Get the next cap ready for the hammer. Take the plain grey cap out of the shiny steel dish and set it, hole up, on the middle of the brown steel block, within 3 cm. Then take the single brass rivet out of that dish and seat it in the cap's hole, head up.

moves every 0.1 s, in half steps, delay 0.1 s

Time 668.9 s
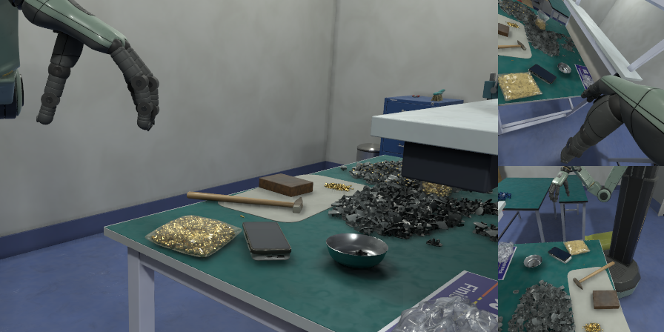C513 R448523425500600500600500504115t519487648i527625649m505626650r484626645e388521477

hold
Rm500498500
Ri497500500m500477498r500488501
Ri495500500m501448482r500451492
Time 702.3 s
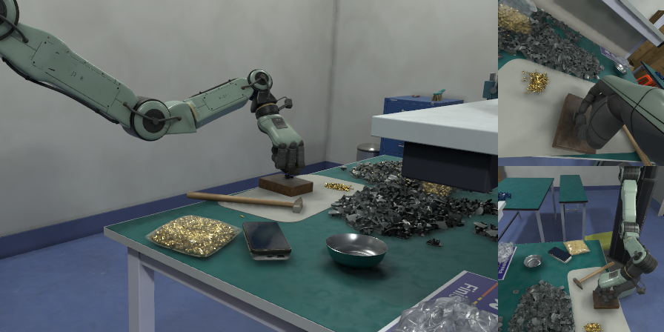C513 R530581587505600506549502413000t522543629i525569630m508552582r486549573e439543560

Rm500500506r500499505
Rr500499504
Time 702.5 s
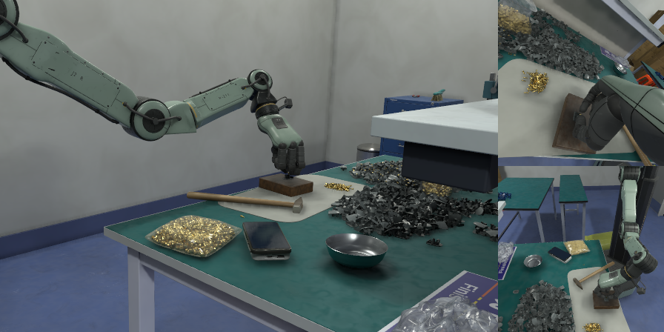C513 R530581587505600506549502413000t522543629i524570630m508553586r486549576e439543560

R500494500
R500484500m500500502r500500502
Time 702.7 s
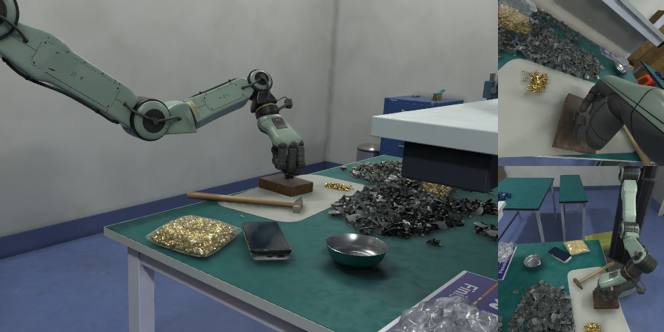C513 R530581587505600506549502413000t522543629i524570630m508552588r486548578e439543560

R500474500t500496500i499503500
R499468499t500493500i499507500
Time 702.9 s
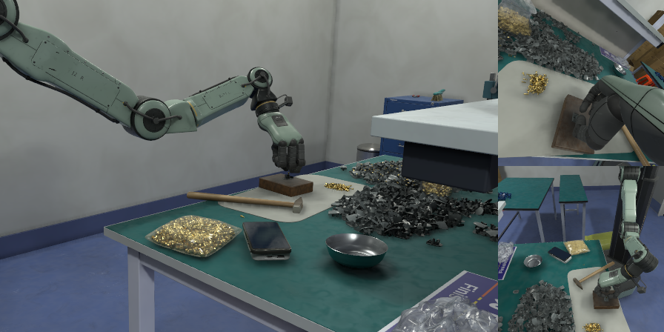C513 R530578587506600506549502413000t522542629i524571630m508552589r486548579e440542560

R497464497500496500500t501490501i499509500
R491460495500490500500t501489501i499511500
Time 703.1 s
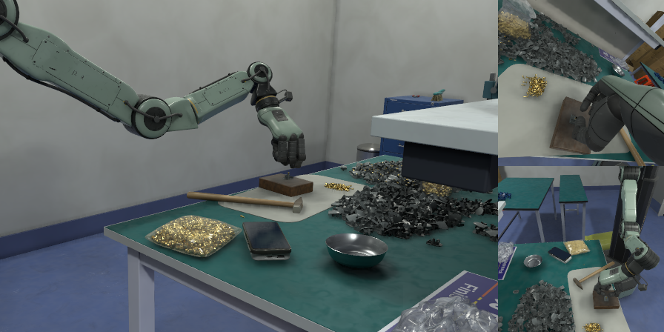C513 R530574586506600506550502414009t522536629i523577630m508552589r486548580e440542560

R485462492499480501500t500489500i499510500
R481466491497472500500
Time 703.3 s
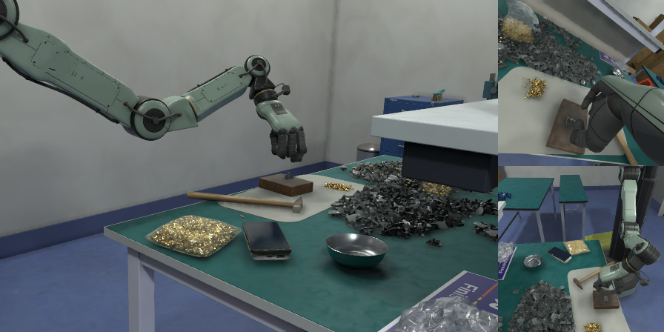C513 R528570586505600506556502417020t523529629i523584630m508552589r486548580e439544559

R477470490499470499500
R475472489499468499500
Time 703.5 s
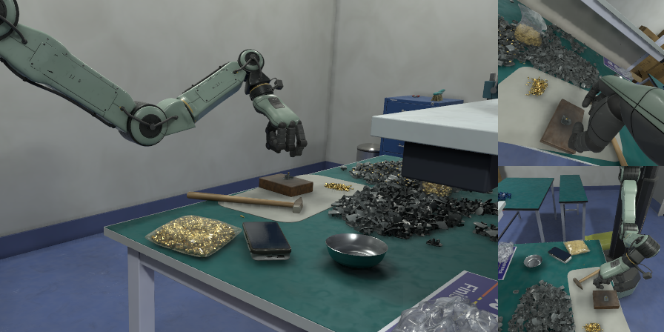C513 R525566585505600506566501425025t522526629i522587630m508552589r486548580e436548557

R480478490497472500500
R487484494499482501500
